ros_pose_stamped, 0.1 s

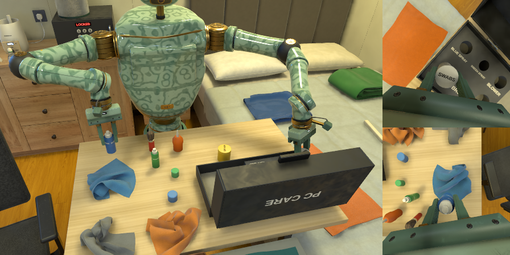R 460 -243 164, 26 4 -97, 17 -99 0, 34. L 591 446 85, 23 12 -97, 51 -86 1, 45. Base. Camera 1304 -125 811, -79 16 -59, 20 98 0
right_pose: {position: {x: 0.4601, y: -0.2433, z: 0.1645}, orientation: {x: -0.988, y: -0.084, z: -0.131, w: 0.009}}
right_gripper: {position: 0.0335}
left_pose: {position: {x: 0.5910, y: 0.4461, z: 0.0847}, orientation: {x: -0.956, y: -0.262, z: -0.128, w: 0.030}}
left_gripper: {position: 0.0451}
base: {forward: 0.0000, left: 0.0000, turn_left: 0.000}

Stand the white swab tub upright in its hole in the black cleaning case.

right_pose: {position: {x: 0.4601, y: -0.2433, z: 0.1646}, orientation: {x: -0.988, y: -0.084, z: -0.132, w: 0.008}}
right_gripper: {position: 0.0291}
left_pose: {position: {x: 0.5904, y: 0.4460, z: 0.0791}, orientation: {x: -0.956, y: -0.262, z: -0.129, w: 0.030}}
left_gripper: {position: 0.0393}
base: {forward: -0.0001, left: 0.0000, turn_left: 0.000}
